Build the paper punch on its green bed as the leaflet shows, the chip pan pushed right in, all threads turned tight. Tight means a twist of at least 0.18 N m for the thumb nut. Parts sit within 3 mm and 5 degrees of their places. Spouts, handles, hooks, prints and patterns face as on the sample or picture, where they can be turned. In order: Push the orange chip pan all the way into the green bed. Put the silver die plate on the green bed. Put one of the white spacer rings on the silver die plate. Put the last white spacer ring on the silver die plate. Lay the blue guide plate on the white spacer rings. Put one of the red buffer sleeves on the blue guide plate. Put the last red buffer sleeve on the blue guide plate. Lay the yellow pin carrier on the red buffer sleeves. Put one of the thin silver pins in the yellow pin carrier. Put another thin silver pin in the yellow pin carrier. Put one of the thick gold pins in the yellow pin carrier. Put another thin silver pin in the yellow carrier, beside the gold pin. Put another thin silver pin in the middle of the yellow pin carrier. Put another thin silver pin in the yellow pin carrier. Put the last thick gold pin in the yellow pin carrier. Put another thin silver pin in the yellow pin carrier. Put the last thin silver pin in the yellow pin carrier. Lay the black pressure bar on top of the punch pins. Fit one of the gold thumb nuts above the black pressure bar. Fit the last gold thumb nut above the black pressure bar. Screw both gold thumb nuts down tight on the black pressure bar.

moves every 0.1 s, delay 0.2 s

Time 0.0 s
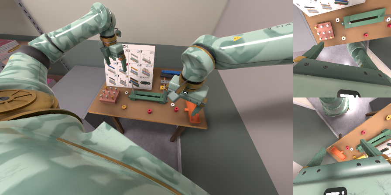C552 R533591306499600499415500553110e584505264 L459587369500600499585500447110e403550327

hold
B501502500
B502508500
R500500500 L499500500 B504517500
B506526501
B508534501
B509541501
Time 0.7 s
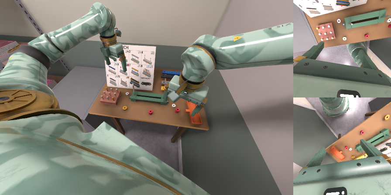C552 R533591306499600500415500553110e584505264 L459587369499600500585500447110e403550327

B510546501
B511550501
B512552501
B513554501
B513554501
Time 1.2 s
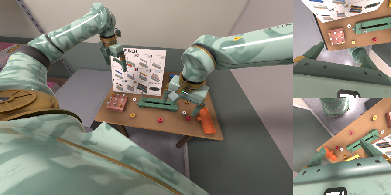C552 R533591306499600499415500553110e586505262 L459587369499600499585500447110e405550326

B512552501
L501499499 B511549501
B510544501
B509538501
B507532501
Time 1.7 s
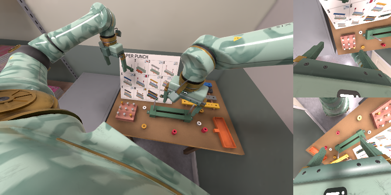C552 R533591306500600499415500553110e586505262 L459587369500600499585500447110e405550326

B505524500
B503515500
hold
hold
hold
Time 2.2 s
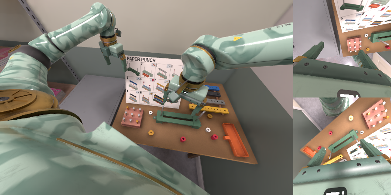C552 R533591306500600499415500553110e585505263 L459587369500600499585500447110e404550327

hold
hold
hold
hold
hold
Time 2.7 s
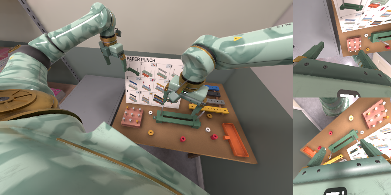C552 R533591306500600499415500553110e584505264 L459587369500600499585500447110e403550327

hold
hold
hold
R499500499500500501500
R496500498499502503500
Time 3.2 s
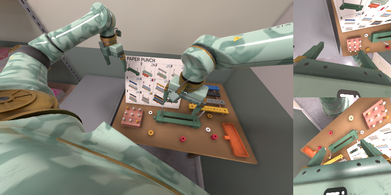C552 R533591306499600499415500553110e584505264 L459587369500600499585500447110e403550327

R492499497498504506500
R487498497497505509500e505504500
R482497496496507512500e506505500
R478496495495509515500e509509500
R475493496494511518500e513513499
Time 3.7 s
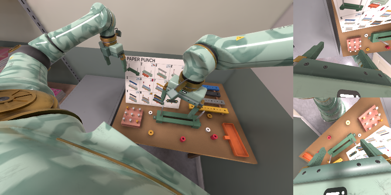C552 R530591305491600497418495557110e586507264 L459587369500600499585500447110e403550327

R472489497493514521500e515515499
R470484500491516524500e517517498
R469479502490518526500e517519498
R470473507488521529500e519523497
R474466512486523531500e521525495
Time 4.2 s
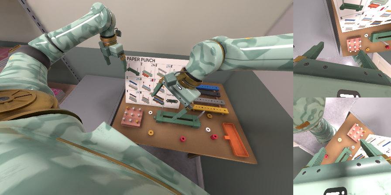C552 R515585304453588490441477577110e592513264 L459587369500600499585500447110e403550327

R480461518484526532500e521527494
R488457525482528534500e521527492
R499455533480530535500e522531490
R512455540477531536500e523533487
R527458546475532537500e521534486
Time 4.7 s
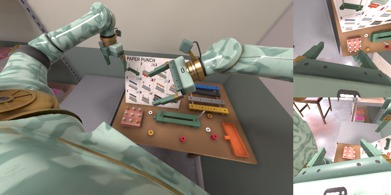C552 R504566313412547503495485599110e602525261 L459587369500600499585500447110e403550328

R542464551472534538500e521535483
R557475553469534538500e521536479
R570488551467533538500e519536477
R582502547465533539500e518535474
R592518541464533539500e516535472
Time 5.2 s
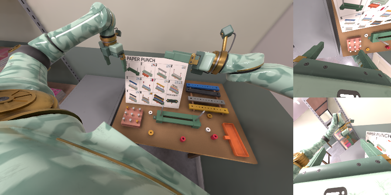C552 R521549336409503542540540583110e612541254 L459587369500600499585500447110e403550327

R597533534463534538500e513532473
R600545528461535536500
R594550521462534529500
R579545514466531520500
R567539507468528514500e500504499
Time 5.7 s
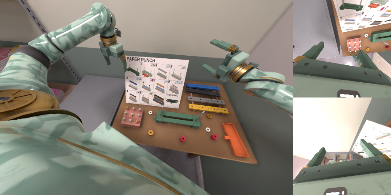C552 R572564358458504590515599503110e620557241 L459587369500600499585500447110e403550328

R558534499469525511500e499500502
R551531490471523509500e499498503
R545529482471522509500e498498504
R539527476472520509500e498498505
R532524471473518509500e499496504
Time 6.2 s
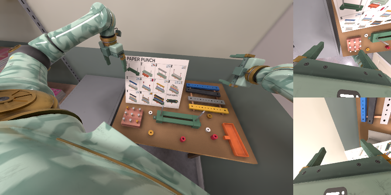C552 R604583358494550586481584450110e621558239 L459587369500600499585500447110e403550327

R526520468474516508500e499496504
R521516466475514508500e498497504
R518512465477512507500e498497505
R514509465478510506500e499495502
R511506466480509505500e499496504
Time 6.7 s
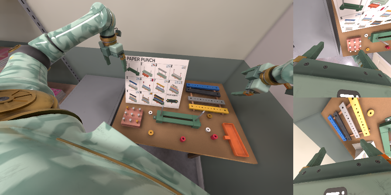C552 R619594342504584554452549427110e620557241 L459587369500600499585500447110e403550327

R510502467481507504500e499496503
R509500470483505503500e498498505
R508498472485504503500e499497504
R507498475487503502500e499498503
R507497478488502501500e499497502
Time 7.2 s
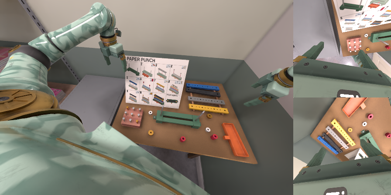C552 R624596327503597526440522423110e620556241 L459587369500600499585500447110e403550327

R506497481490501501500e499498503
R505496484491501501500e499497502
R505496487493501501500e499498502
R504497490495500500500e499500502
R503498492496500500500e499500501
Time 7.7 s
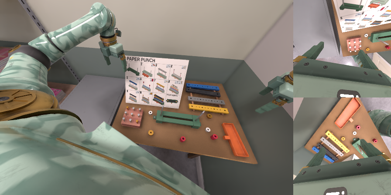C552 R628595316500600506437505422110e620555242 L459587369500600499585500447110e403550328

R502498495e500498501
R501498498499500500500e500499501
R500499499
hold
hold
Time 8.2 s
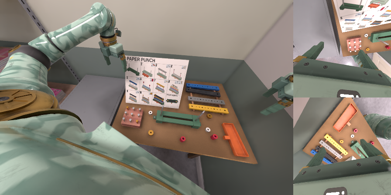C552 R629594313500600500437500422110e619555243 L459587369500600499585500447110e403550328

hold
L508506493500501500460
L518513485500502500460
L529520477500503500462
L535524473500504500500
L539527470500505500500
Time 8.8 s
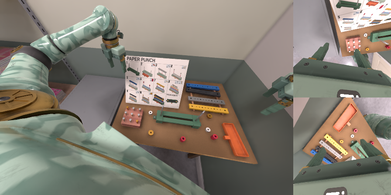C552 R629594313500600500437500422110e620555243 L463590366499600499584500446070e404551328

L539528470500505499500
L539527470500504499500
L538527470500504500500
L539527470500505500500e531525507
L539527470500505499500e534526505
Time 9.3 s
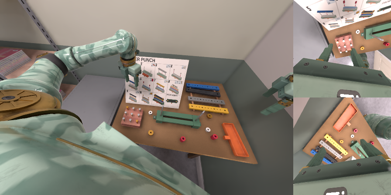C552 R629594313500600500437500422110e619555243 L482604351499600500580500440058e414560332

L539527470500504499500e534526503
L538528469500504499500e536527500
L538527469500505500500
L539527469500505500500
L539527470500504499500
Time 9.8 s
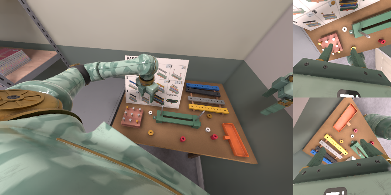C552 R629594313500600500437500422110e619555243 L501617337499600500575500434058e431573335

L539528470500504499500
L539528470500505499500e539526484
L539527470500505499500e539525481
L539527469500504499500e539523478
L539527470500504499500e538520477
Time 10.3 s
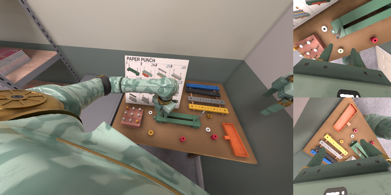C552 R629594313500600500437500422110e619555243 L521632321499600500570500428058e453586331

L539528470500505499500e538518474
L538528470500505499500e537515472
L537526471500504499500e536512471
L535525473500504499500
L528520479500503499500
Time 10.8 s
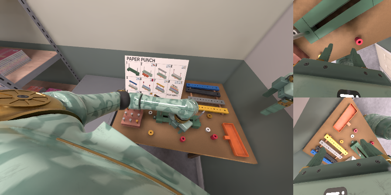C552 R629594313500600500437500422110e619555243 L544648304500600500563500422058e473596318

L518513486500502499500
L509506494
L502502499
hold
hold
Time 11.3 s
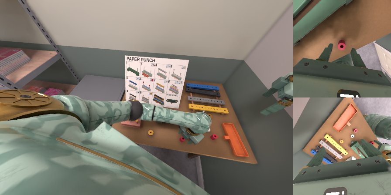C552 R629594313500600500437500422110e619555243 L557657294500600500559500419058e486598308

hold
L500507501501501500500
L499515502
L499519501
L499518500
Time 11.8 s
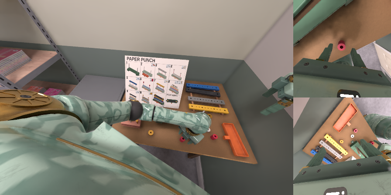C552 R629594313500600500437500422110e619555243 L557658295500600500559500419058e486599308

L500516500
L500513500
L500508500
hold
hold
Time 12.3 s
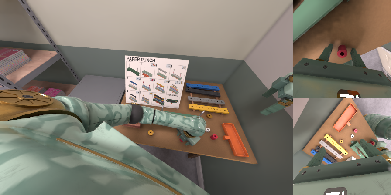C552 R629594313500600500437500422110e619555243 L557667295500600500558500419058e486600305

hold
hold
L500498499
L499496498
hold
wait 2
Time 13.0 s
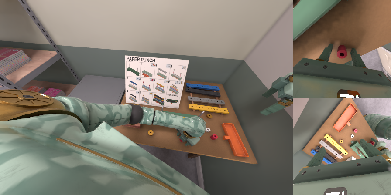C552 R629594313500600500437500422110e619555243 L557667295500600500558500419058e486601305

L500500500500500500462
hold
hold
hold
hold
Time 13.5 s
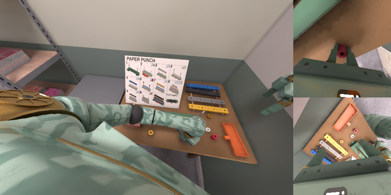C552 R629594313500600500437500422110e619555243 L557667295500600500558500419027e486601305

L500499499500499500492
hold
L500500499500500500500
L500500500
hold
R499502499500502500460 L499494500
R499505498500506500460 L498484500
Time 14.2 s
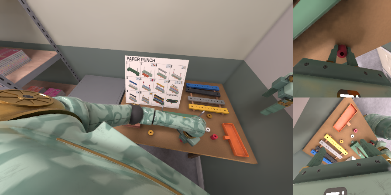C552 R629594313500600500437500422110e619555243 L557667295500600500559500419027e486601304

R499509497500511500460 L489477502500499500500
R499513496500516500474 L474476505500496500500
R498515496500518500500 L462480507500493500500
R498516496500519500500 L454484509500492501500
R498516496500520500500 L451487509500491501500
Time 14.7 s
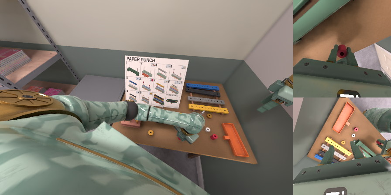C552 R629598312500600500426500433052e620556241 L552659296501600500561500420027e480601309

R499516496500520500500 L451489509500491501500
R499516495500519500500 L451489509500491501500
R498515496500519500500 L451489509499491501500
R498515496500519500500 L450489509499491501500
R498516496500519500500 L450489509500491501500
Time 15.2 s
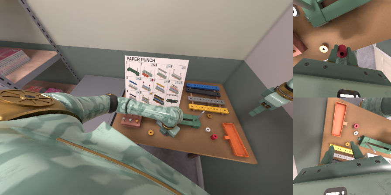C552 R628608309500600500406500466052e621560238 L525651301501600501573500432027e457600318

R499516495500519500500 L451489509500491501500
R499516495500519500500 L455490508500492501500
R499516495500519500500 L462491507500493501500
R498516496500519500500 L472494505500495500500
R499516496501520500500 L483496503499497500500
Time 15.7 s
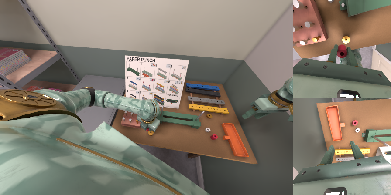C552 R628615308500600499400500497052e621563236 L503646305501600501582500443027e433593322

R499516496500519500500
R499516496500519500500
R498516496500519500500 L500500500
R498516495500519500500
R498515495500519500500
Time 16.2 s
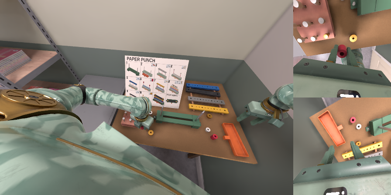C552 R627625305500600499407500536052e621566234 L495644306501600500585500447027e424589323

R499516496501519500500
R499516496501519500500
R499516496500519500500
R499516495500519500500
R498516495500519500500
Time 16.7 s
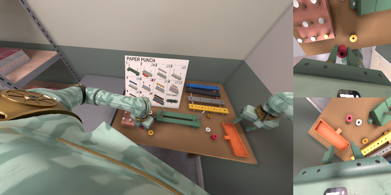C552 R626634303500600500425500566052e620570232 L495644306501600500585500447027e424589323

R499515496500519500500
R498516496500519500500
R498516496500519500500
R498516496501520500500
R499516496501520500500
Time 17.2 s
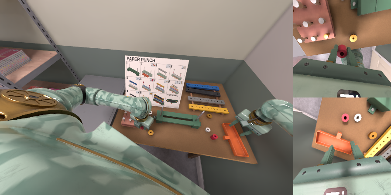C552 R625643301499600499453501588052e619573231 L495644306501600500585500447027e424589323

R499516495500519500500
R498515496500519500500
R498516496500519500500
R498515496500518500500
R499513497500515500500
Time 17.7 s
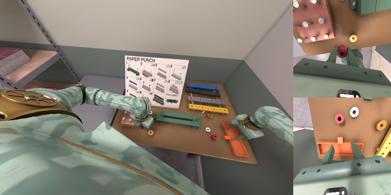C552 R625651299499600500487500599052e618577230 L495644306501600500585500447027e424589323

R499510497500511500500
R499505498500507500500
hold
hold
hold
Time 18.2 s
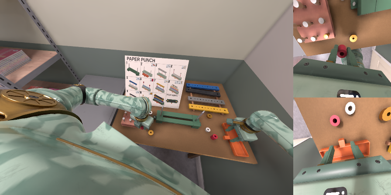C552 R624656298499600499508501600052e617579229 L495644306501600500585500447027e424589323

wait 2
R501509499
R501518498501499499500
R501522498
R501521499
R500518500
R499515499
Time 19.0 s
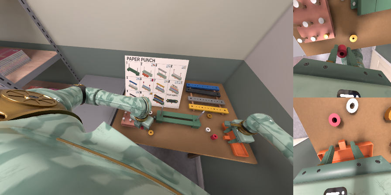C552 R625662297500600500507500600052e615582230 L495644306501600500585500447027e424589323

R499509500
hold
hold
hold
R503501499500500500500
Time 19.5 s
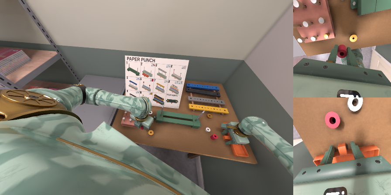C552 R625669297500600500507500600052e612585232 L495644306501600500585500447027e424589323

R504501499
R505501499
hold
hold
hold
R501501500500500500460
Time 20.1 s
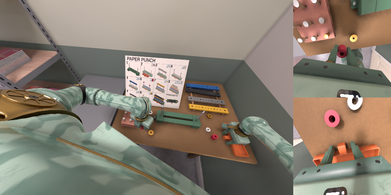C552 R626669297499600500508500600052e612585232 L495644306501600500585499447027e424589323

R500501500
hold
hold
hold
hold
hold
